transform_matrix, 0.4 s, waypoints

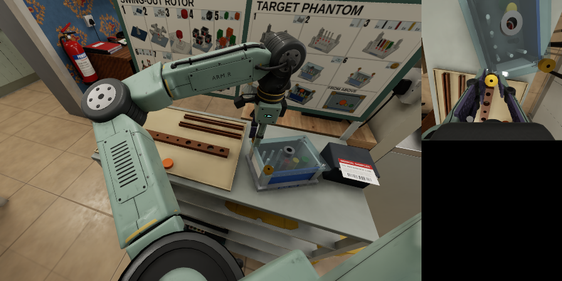R 499 -303 980, 0 0 -100, -86 52 0, 24. Base. Head -23 47. Camera 229 -31 1348, 63 -27 -73, -39 -92 0
matrix: -0.518 -0.855 0.002 0.499 -0.855 0.518 0.000 -0.303 0.000 -0.002 -1.000 0.980; gripper: 0.024
base: 0.000 0.000 0.000
head: -0.401 0.821

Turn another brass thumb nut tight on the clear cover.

matrix: -0.992 -0.123 0.001 0.500 -0.123 0.992 -0.001 -0.303 -0.001 -0.001 -1.000 0.979; gripper: 0.015
